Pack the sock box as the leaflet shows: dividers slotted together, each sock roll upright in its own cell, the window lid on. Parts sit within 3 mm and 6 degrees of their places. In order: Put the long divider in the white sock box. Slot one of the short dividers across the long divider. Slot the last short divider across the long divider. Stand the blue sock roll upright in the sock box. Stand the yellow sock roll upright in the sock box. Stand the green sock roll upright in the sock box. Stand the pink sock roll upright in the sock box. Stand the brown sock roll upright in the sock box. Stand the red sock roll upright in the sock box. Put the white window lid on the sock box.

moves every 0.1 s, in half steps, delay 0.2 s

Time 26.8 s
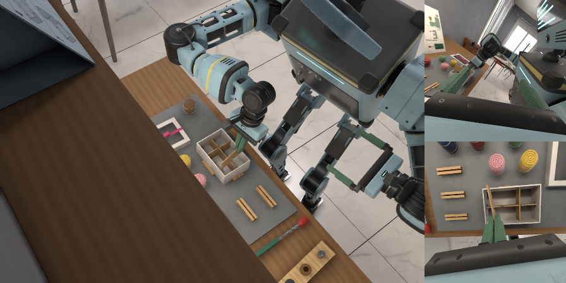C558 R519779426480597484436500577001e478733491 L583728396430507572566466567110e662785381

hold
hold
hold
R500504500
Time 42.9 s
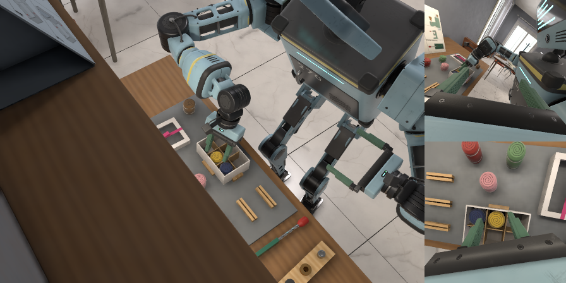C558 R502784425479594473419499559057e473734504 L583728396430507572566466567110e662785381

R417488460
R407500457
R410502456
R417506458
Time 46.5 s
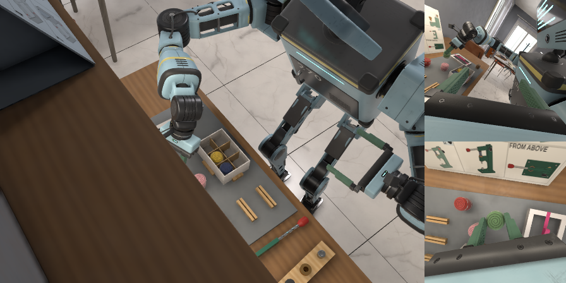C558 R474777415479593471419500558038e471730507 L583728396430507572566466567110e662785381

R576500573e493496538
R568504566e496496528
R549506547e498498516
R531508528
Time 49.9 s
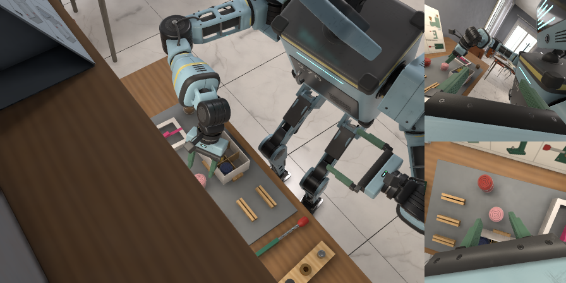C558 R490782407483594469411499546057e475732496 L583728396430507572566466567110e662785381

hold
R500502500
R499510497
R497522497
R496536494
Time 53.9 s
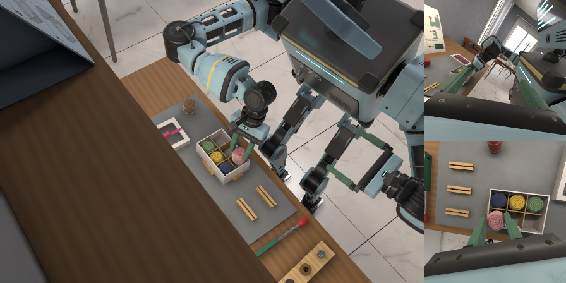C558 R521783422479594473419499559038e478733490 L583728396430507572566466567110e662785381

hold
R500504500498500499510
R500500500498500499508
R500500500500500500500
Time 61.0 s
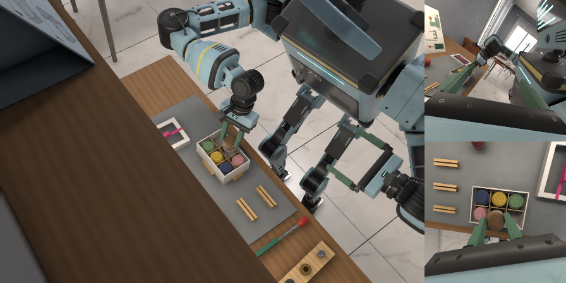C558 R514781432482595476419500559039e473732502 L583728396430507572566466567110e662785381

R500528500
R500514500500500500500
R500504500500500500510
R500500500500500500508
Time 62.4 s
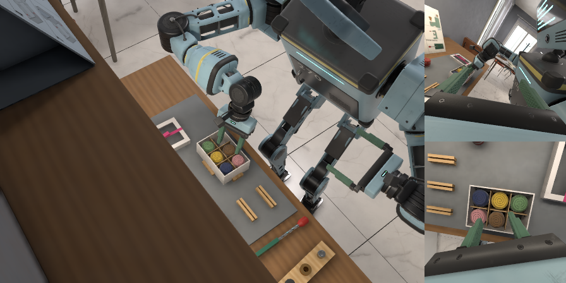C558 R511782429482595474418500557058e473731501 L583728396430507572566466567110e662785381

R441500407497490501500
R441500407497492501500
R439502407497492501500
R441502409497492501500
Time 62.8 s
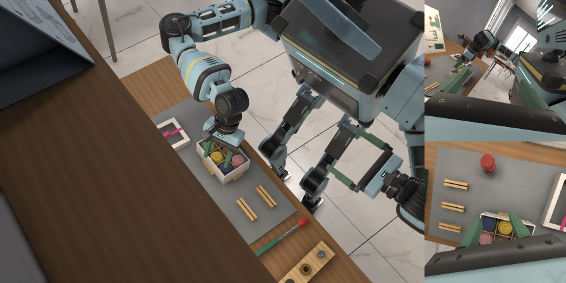C558 R499779411483595472414500551058e476730493 L583728396430507572566466567110e661785381

R443506414496492501500
R451510421495494502500
R465514443497496503500
R478512465497496501500
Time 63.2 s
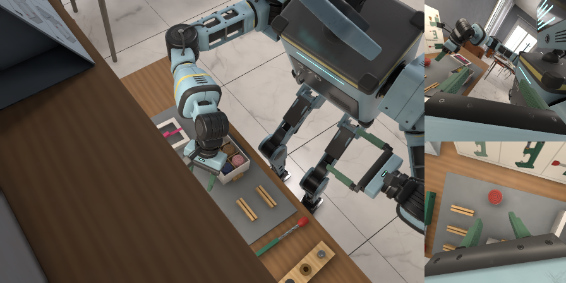C558 R487780393485594470411501546058e482732483 L583728396430507572566466567110e662785381

R488508485
hold
hold
hold
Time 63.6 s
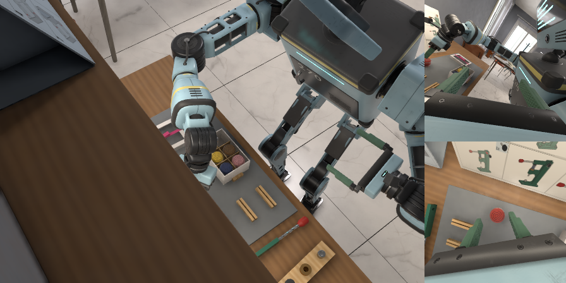C558 R482782386485594468410500544058e484733479 L583728396430507572566466567110e662785381

R499510497
R498522495
R498538495501500503500
R498544495
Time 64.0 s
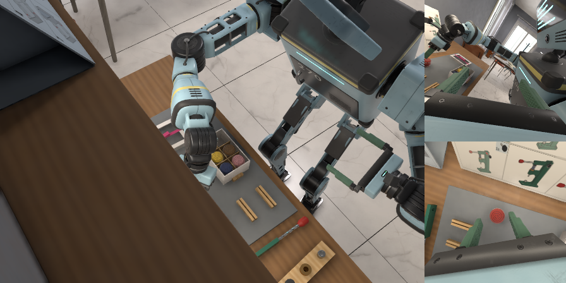C558 R482783386485594468410500544058e485734479 L583728396430507572566466567110e662785381

R499540497
R498526499
R498512499
R500504500
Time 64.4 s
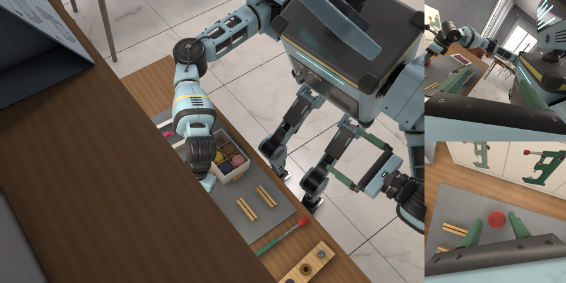C558 R482791385483594469410499544058e486738478 L583728396430507572566466567110e661785381

hold
R500500500500500500460
R500500500500500500460
R500500500500500500460
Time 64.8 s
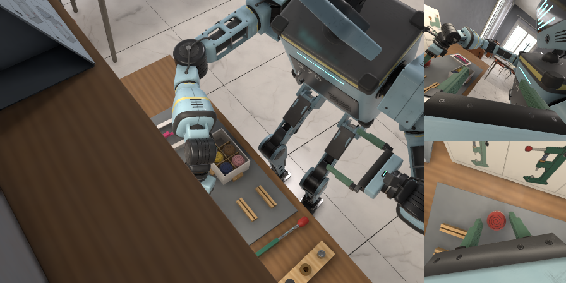C558 R482792385483593469410499544056e486738478 L583728396430507572566466567110e661785381

R500500500500500500490
R500500500500500500490
R500500500500500500490
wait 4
R500486500
R499470502500502500500e496476505
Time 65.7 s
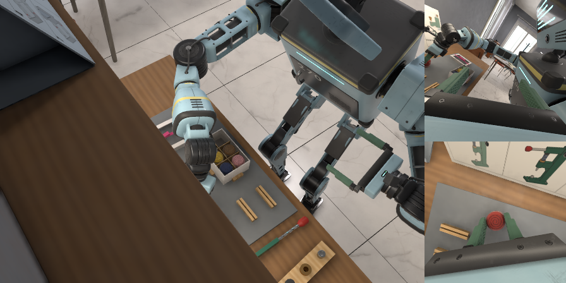C558 R482792385483593469410499544039e486738478 L583728396430507572566466567110e661785381

R502444511500504500500
R510428527500506500500
R523438555500508500500
R534456580500508500500
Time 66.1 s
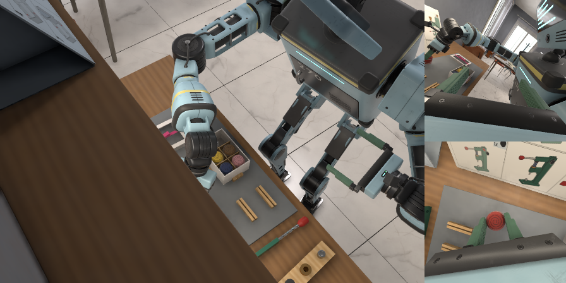C558 R483782388483593469411499546039e484731480 L583728396430507572566466567110e662785381

R538478596503508499500
R541494601503508499500
R541502601503508499500
R543502602503506499500
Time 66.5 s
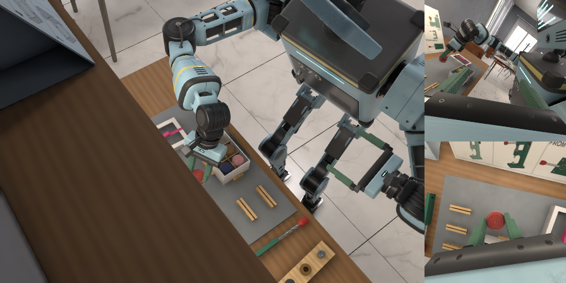C558 R491775406481593469414499552039e476729494 L583728396430507572566466567110e662785381

R543500602500506500500e480496563
R543502602500508500500e483494560
R541504595503506499500e488498551
R536504585503506499500e490500545
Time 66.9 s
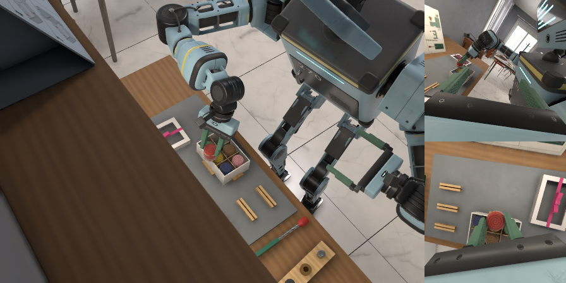C558 R500775428479593470417499556039e471728508 L583728396430507572566466567110e662785381

R525504562
R516508539
R509506518
hold
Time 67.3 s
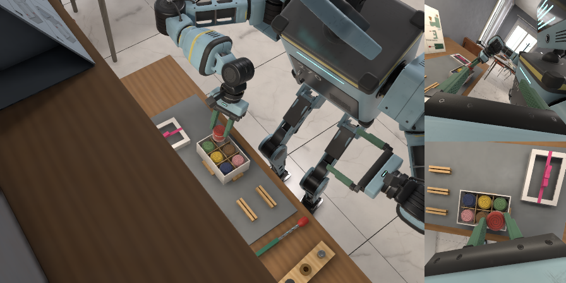C558 R506776442479593471419499558039e470728516 L583728396430507572566466567110e662785381

R500500500500502500500
R500500500
hold
R500502500
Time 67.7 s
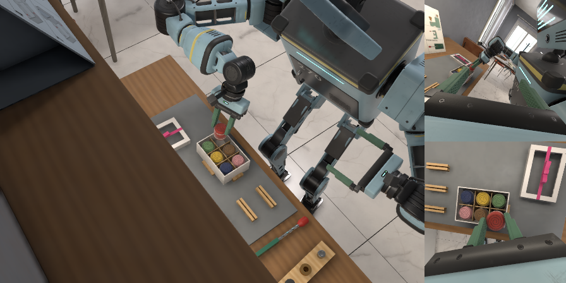C558 R507777442478593471419499559039e470729516 L583728396430507572566466567110e662785381

R500510500
R503522499
R503536499
R500546500
R500540500
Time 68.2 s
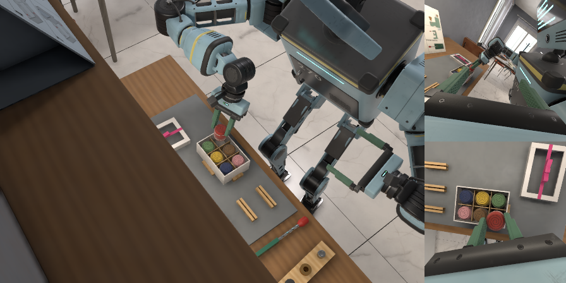C558 R507780442478593472419499559039e470731516 L583728396430507572566466567110e662785381

R500524500
R500512500
R500504500500500500510
R500500500500500500508
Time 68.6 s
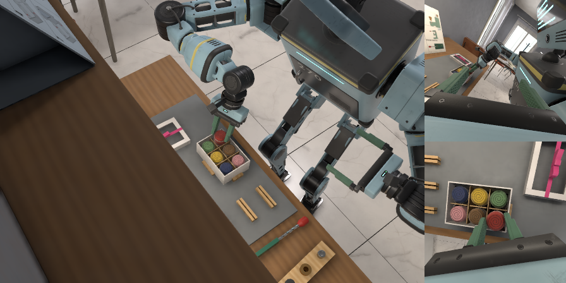C558 R507787442478593472419499559039e470735516 L583728396430507572566466567110e662785381

hold
hold
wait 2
R498488499501502498500
R491474501501508498485
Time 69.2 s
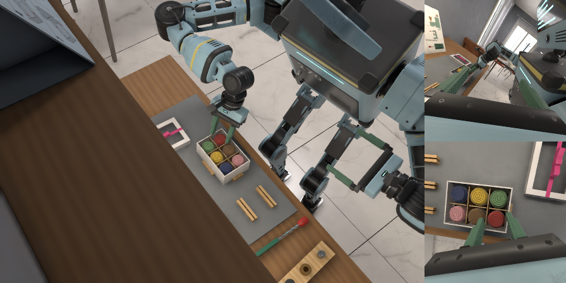C558 R507788442478593472419499559047e470735516 L583728396430507572566466567110e662785381

R466464505500516500500e497472516
R438462508502522501500
R411476511503524499500
R398494513501522498500
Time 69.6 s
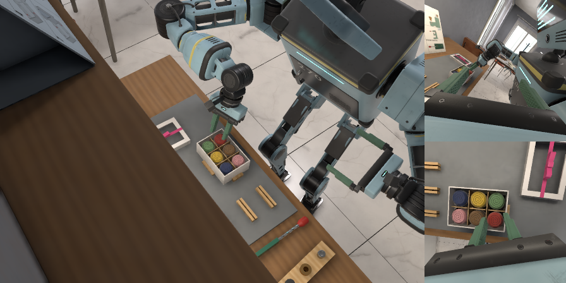C558 R502782443476593473424500566032e469730520 L583728396430507572566466567110e662785381

R390500512500522500500
R392500513500524500500
R398506513501524498500
R409510511500520500500e501496522
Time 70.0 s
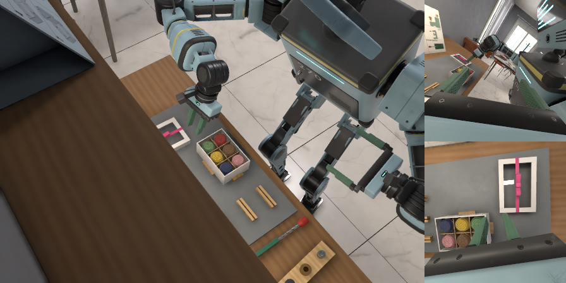C558 R480779446473594479437500578032e469730530 L583728396430507572566466567110e662785381

R434512507500514500500
R460510505500508500500
R482506502
R496502501499502502500
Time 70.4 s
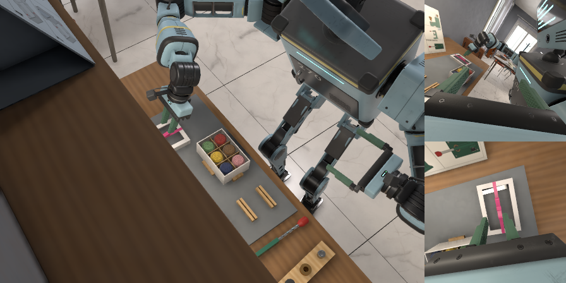C558 R463782448472594482448500585032e469730534 L583728396430507572566466567110e662785381

hold
hold
R497512497
R493526495
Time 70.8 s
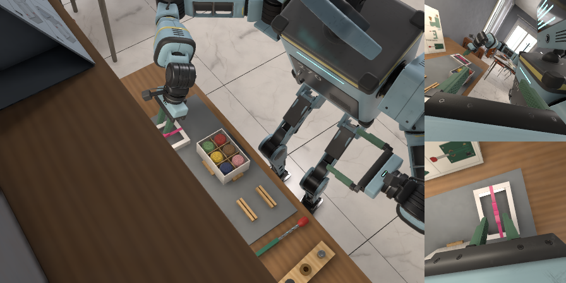C558 R462782449471594483449500586032e469731534 L583728396430507572566466567110e662785381

R491546495
R491556495502500501500
R494548498
R498530499
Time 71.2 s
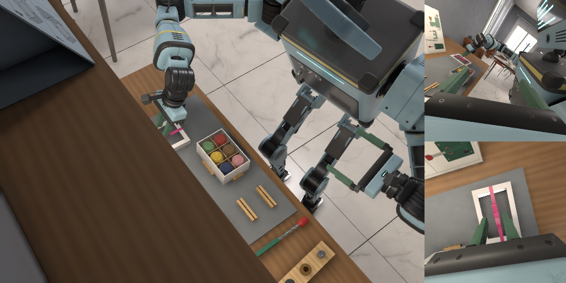C558 R460789448471594483449500586032e469734532 L583728396430507572566466567110e662785381

R500514500
hold
hold
R500500500500500500468
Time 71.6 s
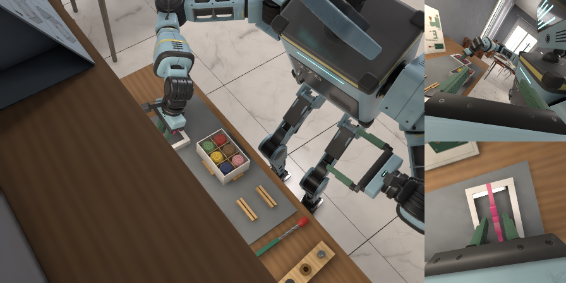C558 R460795448471594484449499586032e469736532 L583728396430507572566466567110e662785381

hold
hold
hold
hold
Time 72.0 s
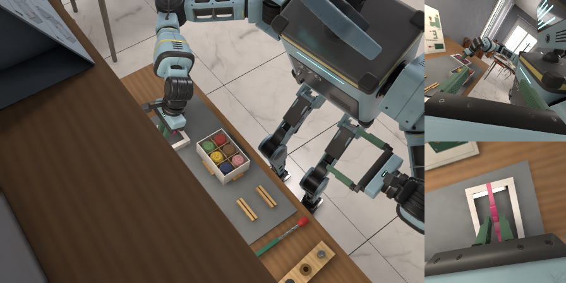C558 R460795448471594484449499586013e469736532 L583728396430507572566466567110e662785381

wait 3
R500490500500498500500
R500478500500494500500
R500462500500484500500
R501454498501472498500
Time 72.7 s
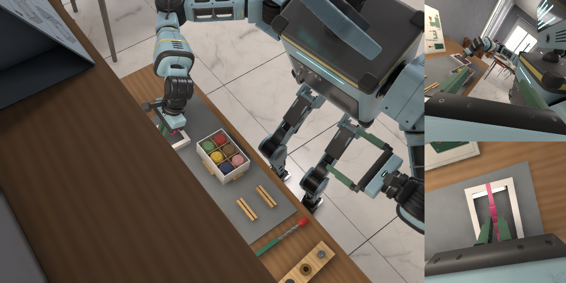C558 R460793448471594483447499585013e469735532 L583728396430507572566466567110e662785381

R503450497500464500500
R508450494498462499500e500472513
R515452493498462499500
R520458492500462500500
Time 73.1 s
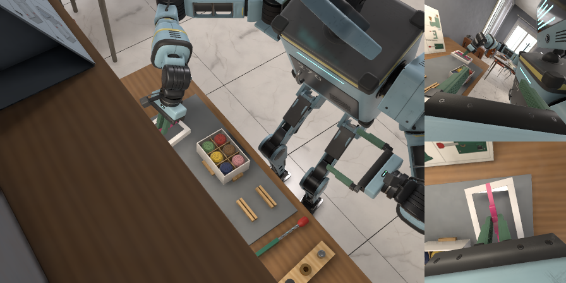C558 R461782447476594476428499569013e469731536 L583728396430507572566466567110e662785381

R525464490500462500500
R529470489501460498500
R536476489501460498500
R541478487500462500500
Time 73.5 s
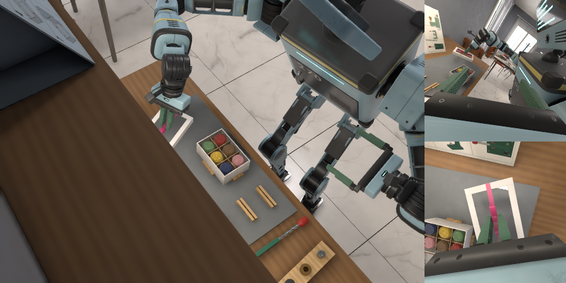C558 R466774445484594471411500546013e469728537 L583728396430507572566466567110e661785381

R546486482500462500500
R549492481500462500500
R555496481500462500500
R557498482498462499500
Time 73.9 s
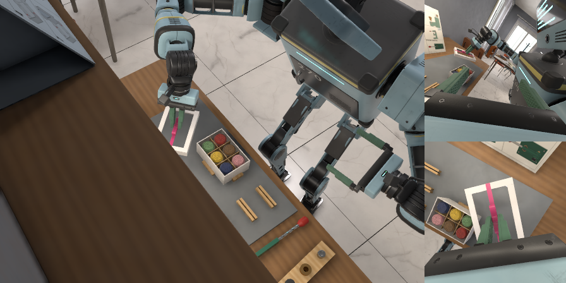C558 R475771441493594468402499518013e469727534 L583728396430507572566466567110e662785381

R560500481499460497500e499494478
R558500480501462498500e499496472
R560498481500462500500e500502464
R560500481500460500500e500504464
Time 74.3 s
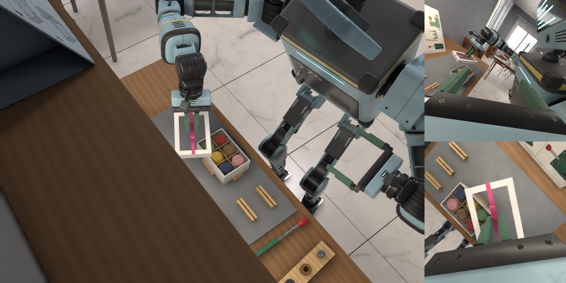C558 R488771437503594467401500489013e469727529 L583728396430507572566466567110e662785381

R559500483500460500500e502502465
R557500482501462498500e502502463
R555502483499464497500e504504465
R548504485498468499500
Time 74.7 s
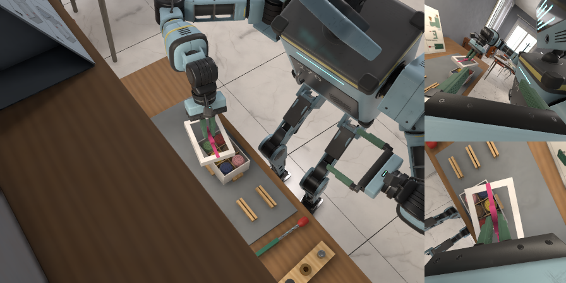C558 R501771432513594469408500461013e469727521 L583728396430507572566466567110e661785381

R536502489500478500500
R523506495500486500500
R510504497
R503502499500498500500
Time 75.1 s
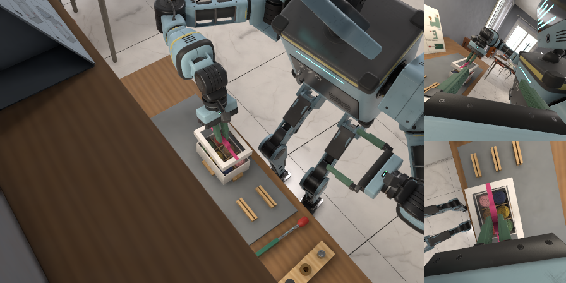C558 R509772430518594472416500445013e470728515 L583728396430507572566466567110e662785381

R500500500
hold
hold
R498504499503500499500
R499508497505500498500
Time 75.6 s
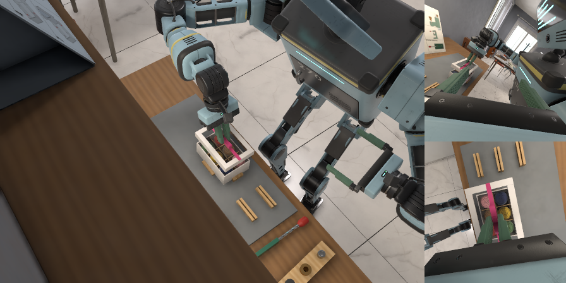C558 R509772430518594472417500444013e470728515 L583728396430507572566466567110e662785381

R499518496508500496500
R498524495510500495500
R497528497
R499528497
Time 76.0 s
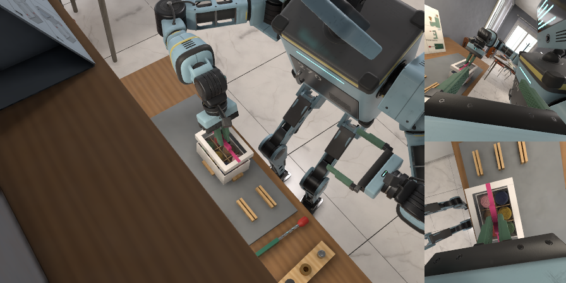C558 R509775429521595477417505444013e470730512 L583728396430507572566466567110e662785381

R500524500
R500516500
R501510504
R502506507
